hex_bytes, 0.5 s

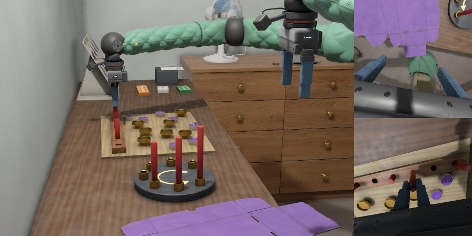R -222 444 1705, 0 100 0, -15 0 99, 14. L 246 224 1001, 0 100 0, -8 0 100, 110. Base. Camera 548, 0 28 96, 100 0 0

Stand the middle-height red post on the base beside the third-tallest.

7E97294EF800800800EEA7FE8067FD800800800000800800800
